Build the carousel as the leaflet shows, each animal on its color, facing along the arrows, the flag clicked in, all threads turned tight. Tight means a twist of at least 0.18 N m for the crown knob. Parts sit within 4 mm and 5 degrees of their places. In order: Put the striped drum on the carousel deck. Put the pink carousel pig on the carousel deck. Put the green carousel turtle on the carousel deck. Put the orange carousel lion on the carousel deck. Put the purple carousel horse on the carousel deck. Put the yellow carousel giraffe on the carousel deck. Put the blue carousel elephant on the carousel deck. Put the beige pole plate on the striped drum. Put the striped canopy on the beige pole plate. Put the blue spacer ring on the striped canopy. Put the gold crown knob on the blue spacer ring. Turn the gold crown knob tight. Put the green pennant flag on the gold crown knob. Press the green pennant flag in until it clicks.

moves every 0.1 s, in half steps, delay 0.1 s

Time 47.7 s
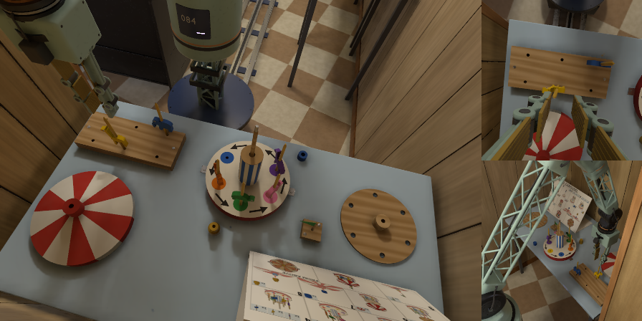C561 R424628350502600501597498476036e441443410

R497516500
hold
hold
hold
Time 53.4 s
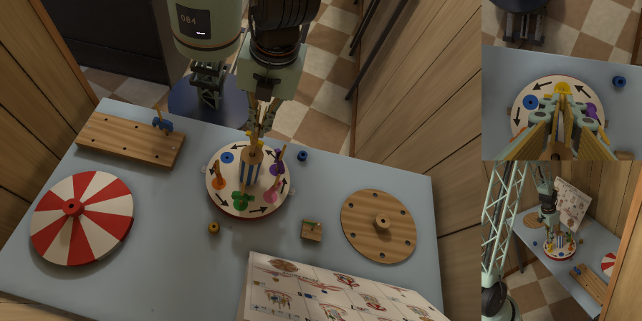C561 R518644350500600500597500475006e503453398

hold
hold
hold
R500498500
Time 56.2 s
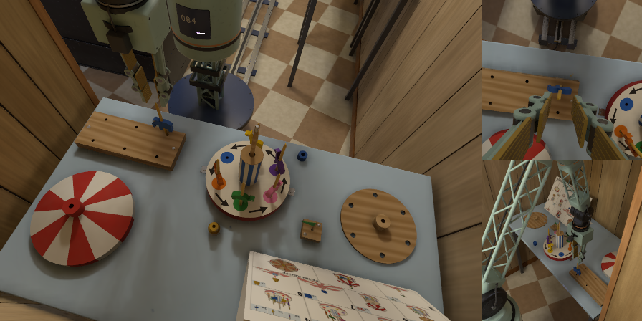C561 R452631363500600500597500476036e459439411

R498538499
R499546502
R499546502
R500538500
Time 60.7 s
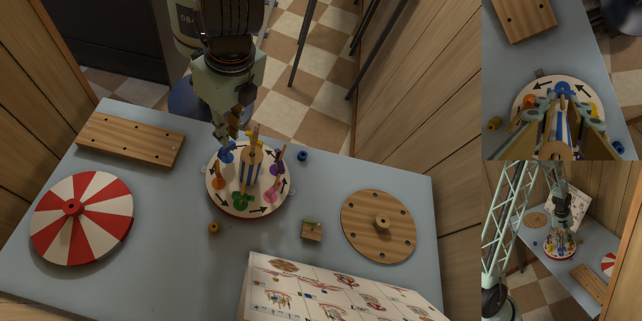C561 R499644344500600500570500572032e489453394

hold
R500498500
R500480500
R503456500
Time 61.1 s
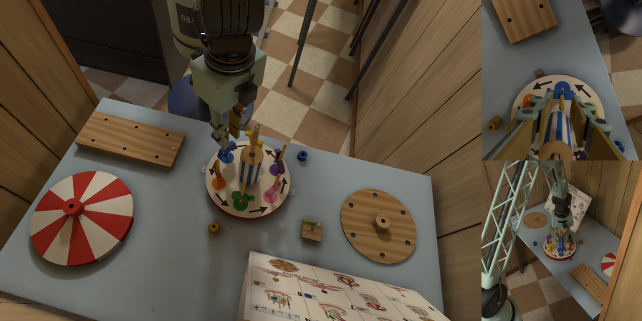C561 R499644344500600500570500572031e489453394

R510428503
R524414509
R549422521
R576446530
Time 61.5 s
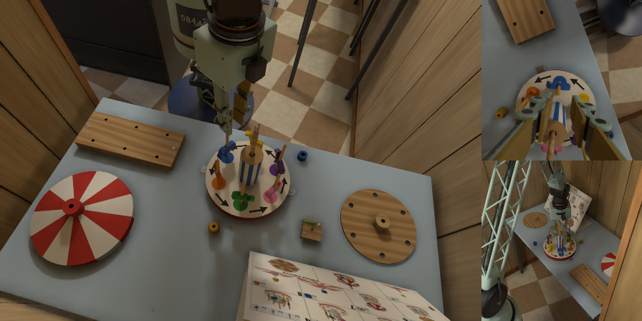C561 R504626346500600499570500572032e491442408

R602480535
R617506537503500500540
R625524523503500500540
R626530503501500498540
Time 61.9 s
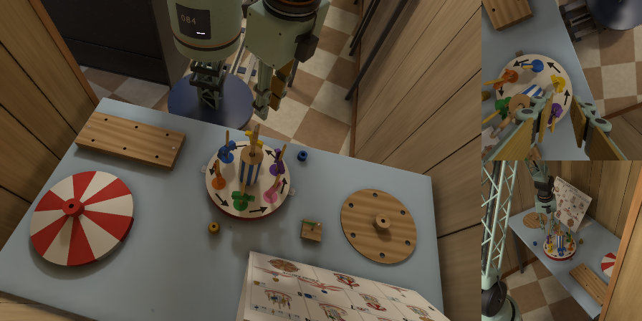C561 R525624352499600499570501572032e501440413

R621532473502500497540
R614532450
R606534431
R602534423
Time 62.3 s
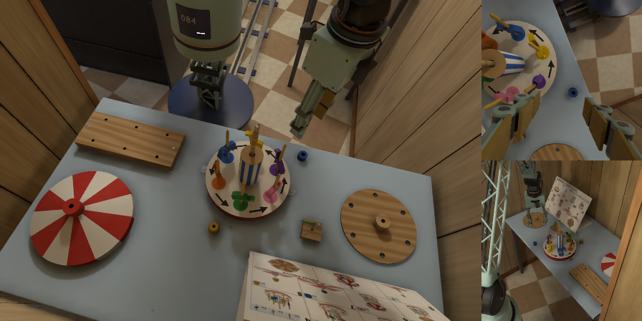C561 R550631345498600501570501572074e518449408

R598532419
R596532418497498495500
R597532416
R598534415
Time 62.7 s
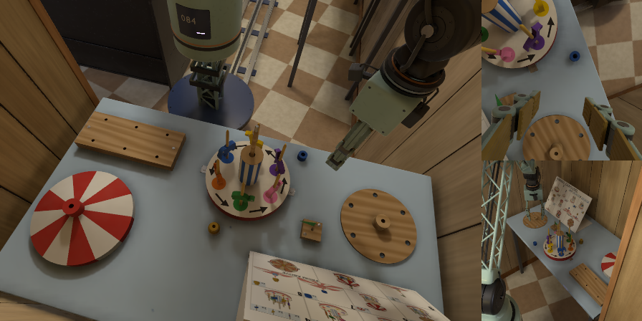C561 R574638325498600502569500572074e534469395

R597534416
R596538418
R589552423
R583568431
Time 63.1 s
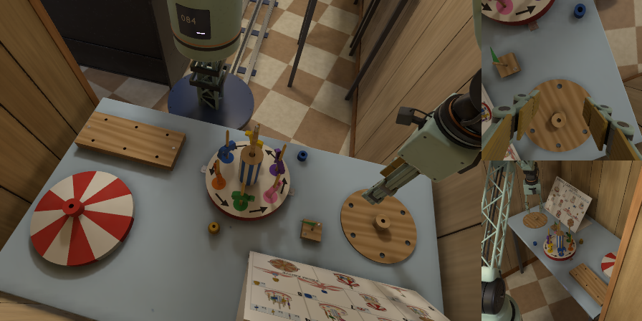C561 R592644310498600503569500572074e543484387

R562584447
R539590467
R518576484
R508554493
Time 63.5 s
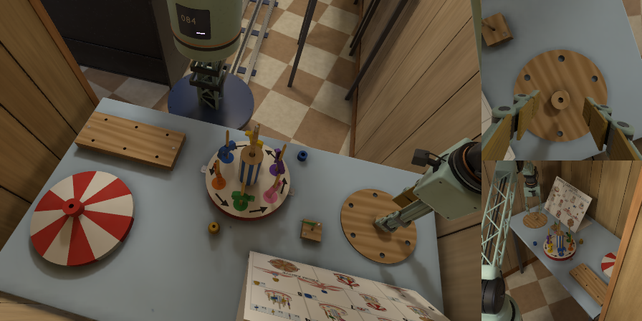C561 R604663300498600502569500572074e553509378

R501528498
hold
hold
hold
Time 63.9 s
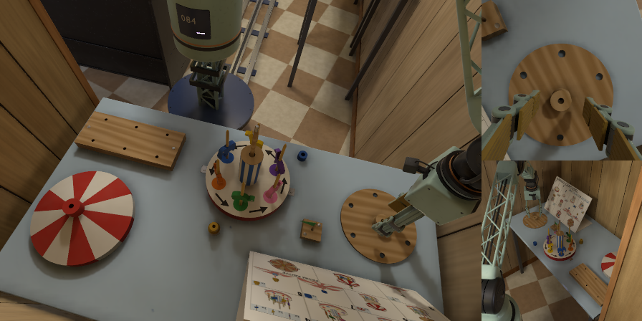C561 R604666300499600501569500572074e553510377

R500518500
R500534500
R498540499
R498534499500500500460
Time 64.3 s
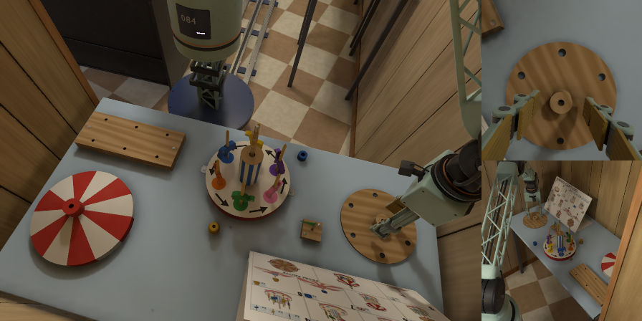C561 R604672300500600501569500572074e554513376

R500520500498500499460
R500506500498500499460
R500496500498500499464
hold
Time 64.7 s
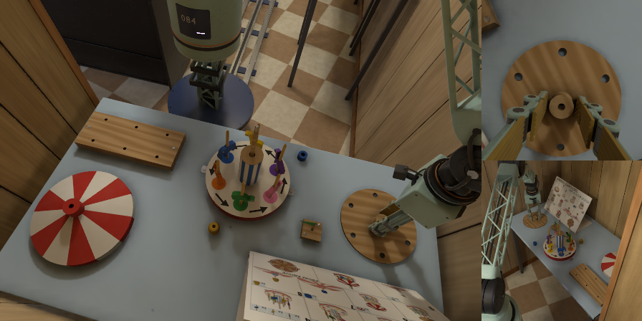C561 R604674299500600500569500572041e554515375

hold
R500498500
R499482502
R493460502500502500500
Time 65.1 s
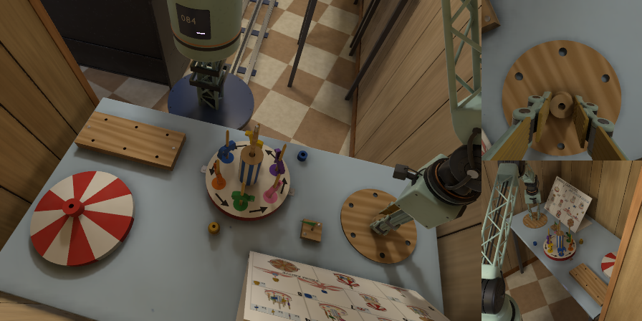C561 R604674299500600500569500572037e554514375

R479434507
R462418513502502501500
R438408520
R424408524503504502500
